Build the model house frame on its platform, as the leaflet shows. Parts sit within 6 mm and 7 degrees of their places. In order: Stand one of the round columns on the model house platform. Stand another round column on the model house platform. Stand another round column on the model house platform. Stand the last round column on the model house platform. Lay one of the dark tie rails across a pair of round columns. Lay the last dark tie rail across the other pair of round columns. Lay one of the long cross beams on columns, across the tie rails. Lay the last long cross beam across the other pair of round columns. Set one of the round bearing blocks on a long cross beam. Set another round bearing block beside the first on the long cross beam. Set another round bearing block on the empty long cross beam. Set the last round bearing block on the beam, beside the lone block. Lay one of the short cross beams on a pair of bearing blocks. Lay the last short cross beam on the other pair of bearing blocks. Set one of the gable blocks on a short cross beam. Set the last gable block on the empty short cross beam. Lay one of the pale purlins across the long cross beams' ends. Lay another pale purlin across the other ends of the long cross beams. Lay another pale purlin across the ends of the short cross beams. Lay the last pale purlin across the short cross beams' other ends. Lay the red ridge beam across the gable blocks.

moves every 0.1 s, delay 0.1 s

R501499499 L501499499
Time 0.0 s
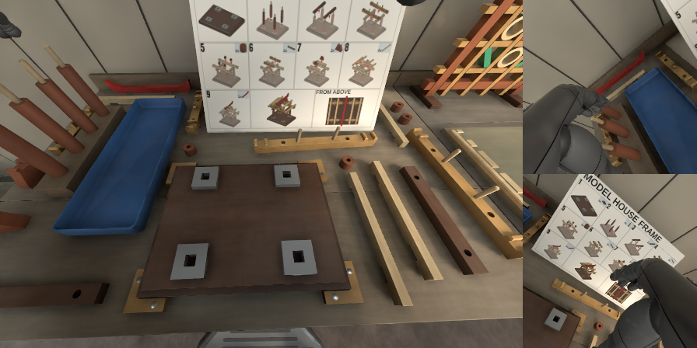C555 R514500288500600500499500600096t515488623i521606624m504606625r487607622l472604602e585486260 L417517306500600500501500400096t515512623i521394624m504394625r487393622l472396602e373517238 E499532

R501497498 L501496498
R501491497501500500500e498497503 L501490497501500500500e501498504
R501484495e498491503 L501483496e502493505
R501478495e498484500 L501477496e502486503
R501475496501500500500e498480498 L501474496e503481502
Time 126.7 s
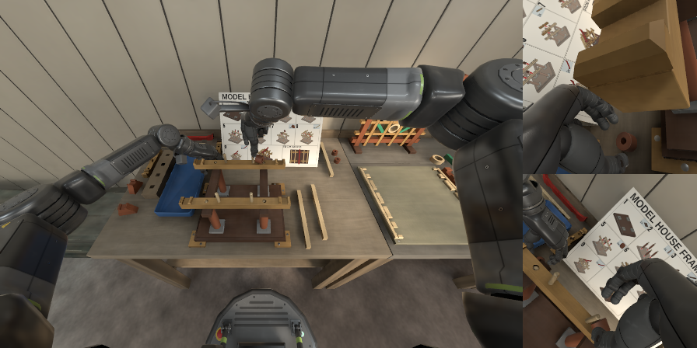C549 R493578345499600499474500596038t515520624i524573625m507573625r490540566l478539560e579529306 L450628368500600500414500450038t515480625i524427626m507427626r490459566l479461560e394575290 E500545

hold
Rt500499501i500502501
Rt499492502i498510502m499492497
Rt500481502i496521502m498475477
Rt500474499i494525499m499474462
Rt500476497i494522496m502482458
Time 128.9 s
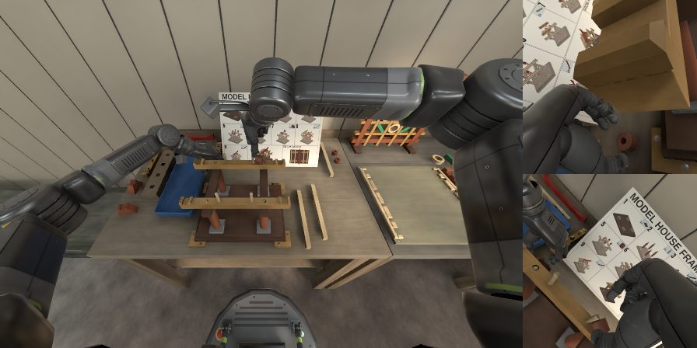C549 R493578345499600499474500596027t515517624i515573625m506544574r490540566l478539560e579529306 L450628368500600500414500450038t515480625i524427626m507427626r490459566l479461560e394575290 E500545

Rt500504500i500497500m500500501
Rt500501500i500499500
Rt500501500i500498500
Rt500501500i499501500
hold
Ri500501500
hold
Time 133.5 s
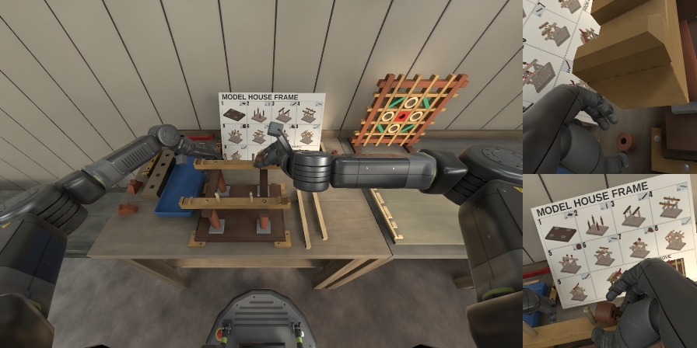C549 R499591346432567530541500591023t515520624i515573625m506543575r490540566l479539560e600558299 L450628369500600500414500450038t515480625i524427626m507427626r490459566l479461560e394575290 E500545

Rt500505500i500495500
Rt500505500i500495500
Rt500504500i500495500
Rt500504500i500495500
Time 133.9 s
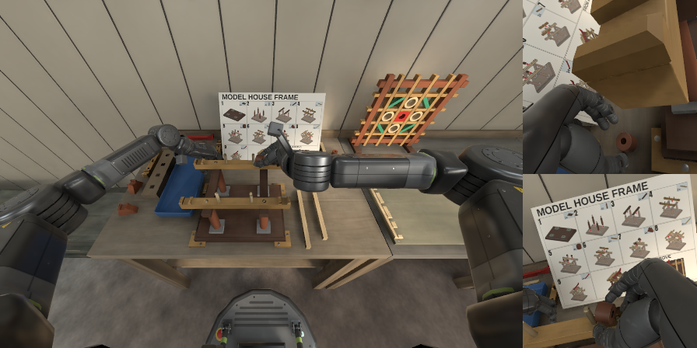C549 R499590346432567530541500591017t515524624i515569626m506543574r490540566l479540560e600558299 L450628369500600500414500450038t515480625i524427626m507427626r490459566l479461560e394575290 E500545

Rt500504500i500495500
Rt500504500i500495500
Rt500501500i500498500
Rt500505499i500494498m500500499l500500499
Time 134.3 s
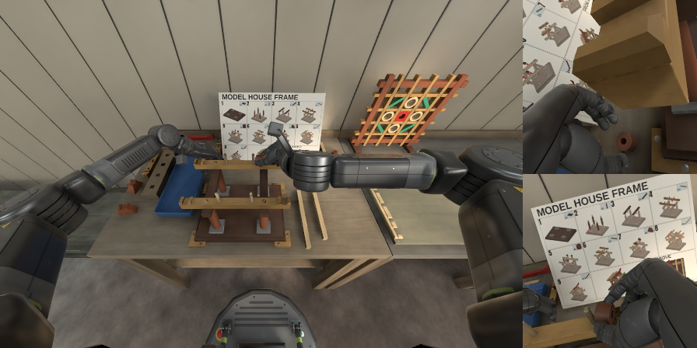C549 R499590346432567530541500591011t515528625i515565626m506543575r490540566l479540560e600558299 L450628369500600500414500450038t515480625i524427626m507427626r490459566l479461560e394575290 E500545

Rt501506498i501493497m500500497r500500497l500500497
R502497498t500506498
R506491496t500507498i501493498m500500497r500500497e506493497
R511485495t500506499i500495500m500500497r500500497l500500498e511489494
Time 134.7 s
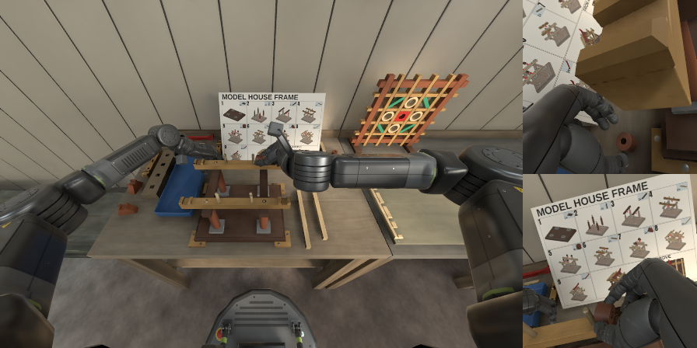C549 R500590346432567530541501591010t515528624i516563625m506544572r491540563l479540557e600558299 L450628369500600500414500450038t515480625i524427626m507427626r490459566l479461560e394575290 E500545

R513482494m500500497e512488493
R513481494m500500497r499501498l500501498e513489492
R513480493t500505499i501494498e514489491
R514480494501499500500e515488489
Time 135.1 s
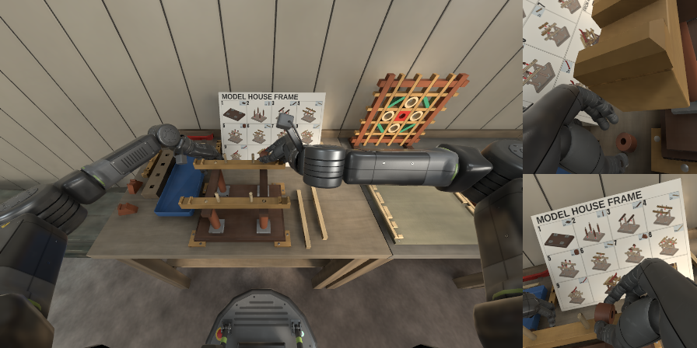C549 R504584344432567530541500591010t515529624i515564626m506544569r490540561l479540555e604554296 L450628368500600500414500450038t515480625i524427626m507427626r490459566l479461560e394575290 E500545

R516484495501498498500
R518487499500497494500
R523493504500496489500
R527499509501494486500
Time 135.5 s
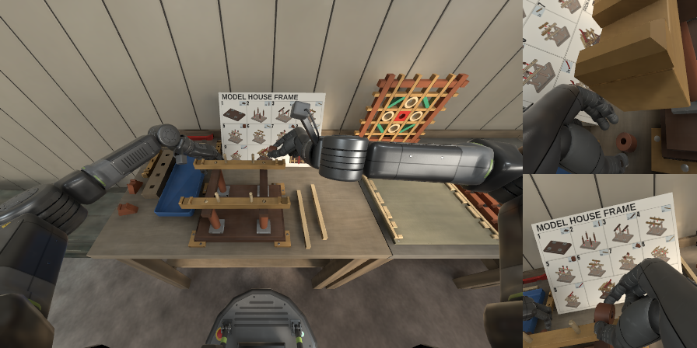C549 R510578342433569529539499592010t515528624i515563625m506544568r490540560l479541554e610549292 L450628369500600500414500450038t515480625i524427626m507427626r490459566l479461560e394575290 E500545

R528505511501493483500
R527507512501492482500
R523510512501492482500e504489494
R519513513502492482500
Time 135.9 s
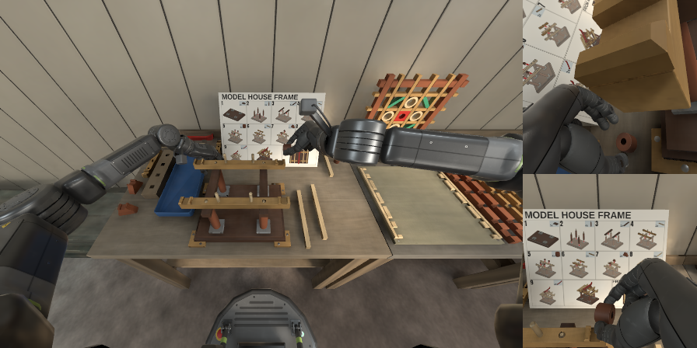C549 R520580346447581524529490595010t515528624i515563625m506544568r490540560l479541554e614545287 L450628369500600500414500450038t515480625i524427626m507427626r490459566l479461560e394575290 E500545

R514516512502493482500
R511518512501493481500
R509518512501492481500
R508518511501492482500
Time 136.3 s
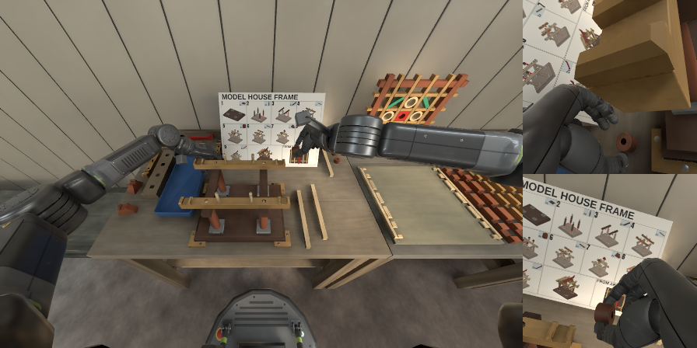C549 R528587351466592521516483597010t515528624i515563625m506544568r490540560l479541554e614543287 L450628369500600500414500450038t515480625i524427626m507427626r490459566l479461560e394575290 E500545

R507518510502492482500
R508518509502493482500
R508517509501492482500e489495509
R508518509501492482500
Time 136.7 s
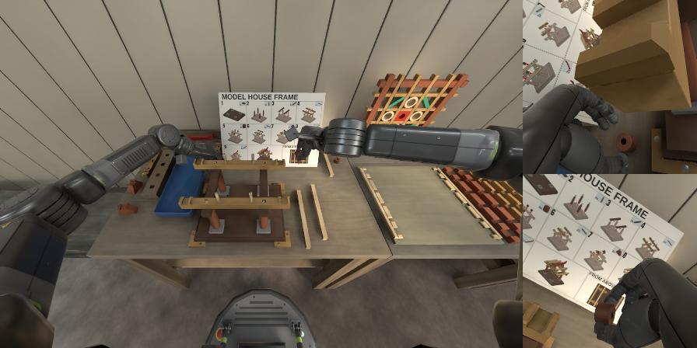C549 R531595356488597520500479598010t515528624i515563625m506544568r490540560l479541554e610543291 L450628369500600500414500450038t515480625i524427626m507427626r490459566l479461560e394575290 E500545

R508518509501492482500
R509520508501493481500
R509519509502492481500
R508520509502492482500
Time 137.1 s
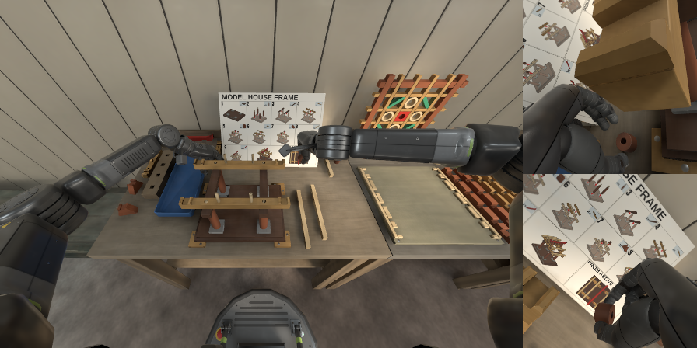C549 R536602360510597521485480597010t515528624i515563625m506544568r490540560l479541554e606542294 L450628369500600500414500450038t515480625i524427626m507427626r490459566l479461560e394575290 E500545

R508521509501492482500
R508522509501493482500e484500511
R508522509502493482500
R508523509502492482500
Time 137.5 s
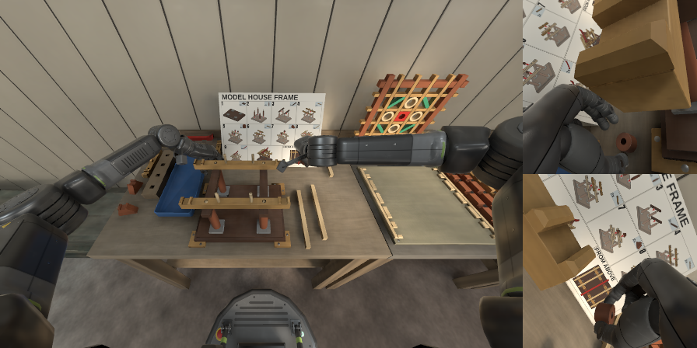C549 R540611364531592525470485594010t515528624i515563625m506544568r490540560l479541554e601543298 L450628369500600500414500450038t515480625i524427626m507427626r490459566l479461560e394575290 E500545

R508527508501492482500
R508529508501492482500
R507531507501492482500
R506531506501493484500e481514510
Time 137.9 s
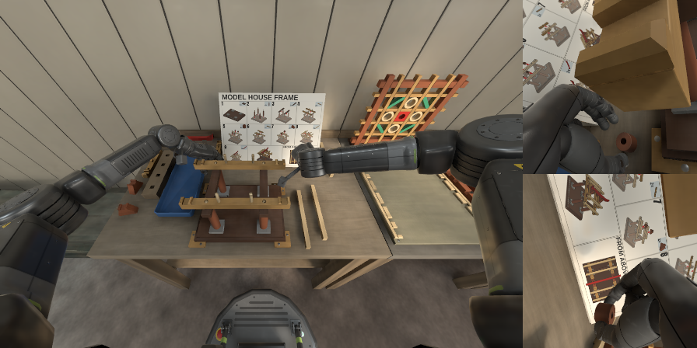C549 R543621368550581531457492590010t515528624i515563625m506544568r490540560l479541554e594546302 L450628369500600500414500450038t515480625i524427626m507427626r490459566l479461560e394575290 E500545

R504529503501495488500e482514509
R502523501501497493500
R501511499
hold
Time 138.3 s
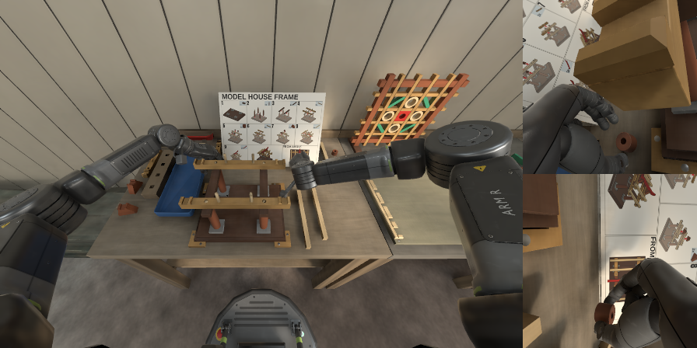C549 R546632370561571535450500587010t515528624i515563625m506544568r490540560l479541554e588551305 L450628368500600500414500450038t515480625i524427626m507427626r490459566l479461560e394575289 E500545

R500499499
R500499499
hold
hold
R501503498502500501500
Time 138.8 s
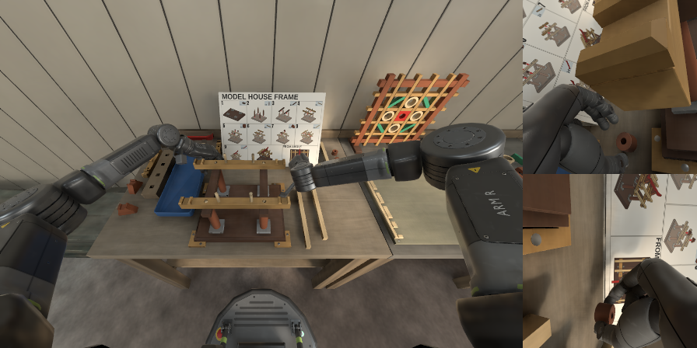C549 R545633370561571536450500586010t515528624i515563625m506544568r490540560l479541554e588552305 L450628368500600500414500450038t515480625i524427626m507427626r490459566l479461560e394575289 E500545

R501506498503500501500e504513498
R501508498503500501500e505516497
R501505499e504514497
R501504499
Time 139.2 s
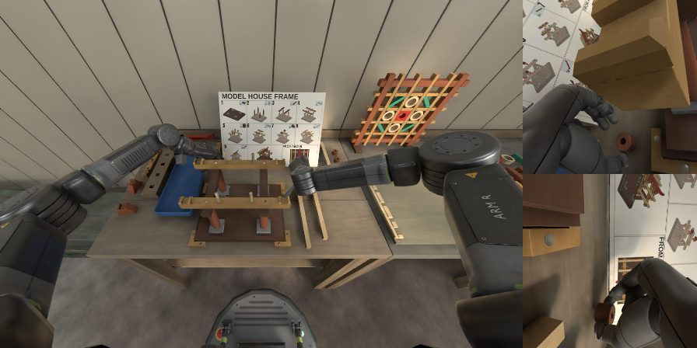C549 R546635370560570538450496586010t515528624i515563625m506544568r490541560l479541554e589556305 L450628368500600500414500450038t515480625i524427626m507427626r490459566l479461560e394575289 E500545

R500503499
R500502499
hold
hold
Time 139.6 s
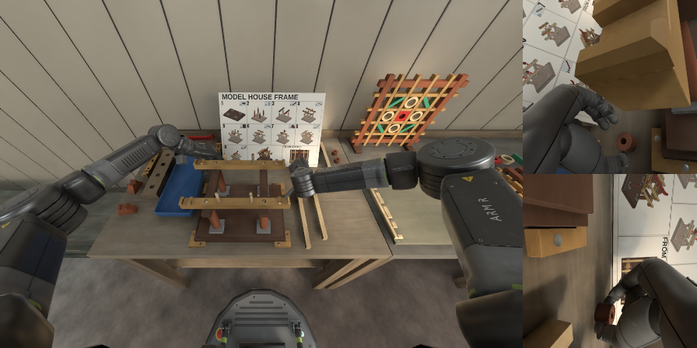C549 R546637370560570538450496586010t515528624i515563625m506544568r490540560l479541554e589558304 L450628368500600500414500450038t515480625i524427626m507427626r490459566l479461560e394575289 E500545

Rt500504499i501496499
Rt500501500i500499500
Rt500499500i500501500
Rt500499500i500501500
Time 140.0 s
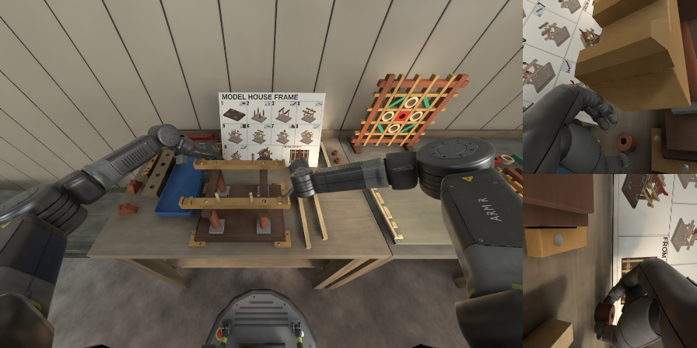C549 R546637370560570538450496586011t515528625i515564626m506544568r490540560l479541554e589558304 L450628368500600500414500450038t515480625i524427626m507427626r490459566l479461560e394575289 E500545

Rt500498500i500502500
Rt500498500i500502500
Rt500495500i499506500m500500501r500500501l500500501
Rt500494500i499507500m500500502r500500502l500499502
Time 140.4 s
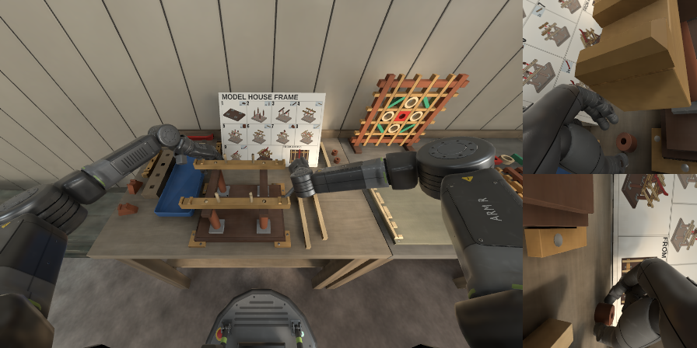C549 R546637370560570538450496586015t515525625i515566626m506544568r490540560l479541554e589558304 L450628368500600500414500450038t515480625i524427626m507427626r490459566l479461560e394575289 E500545

Ri500506500r500501503l500498503
Rm500500502r500501503l501498503
Rm500500502r500500502
Rm500500504r500500502l501500502
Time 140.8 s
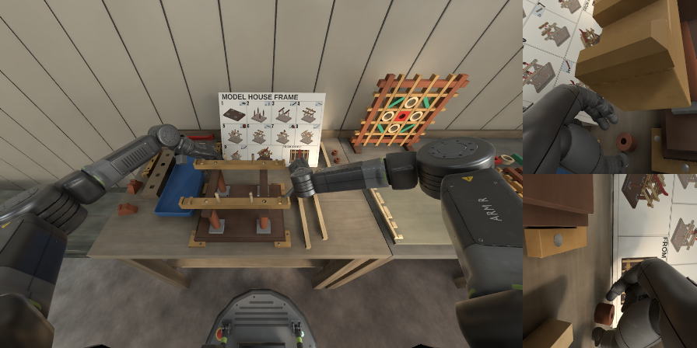C549 R546637370560570538450496586023t515520625i515573626m506544570r490541563l479539558e589558304 L450628368500600500414500450038t515480625i524427626m507427626r490459566l479461560e394575289 E500545

R500498499m500500504
R496491496r500500502
R493481492499500501500
R497473489498502505500r500499501
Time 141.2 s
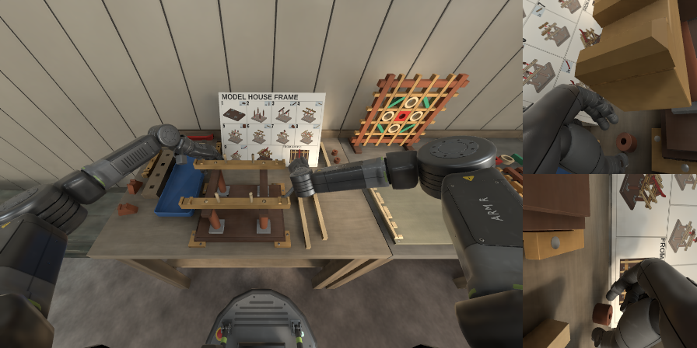C549 R545635369560570538450496586024t515520625i515574626m506544574r490541566l479539559e589558304 L450628368500600500414500450038t515480625i524427626m507427626r490459566l479461560e394575289 E500545

R506469488496503509500
R512467487494504512500e528477486
R511464486493505515500e529475483
R502463484492506516500
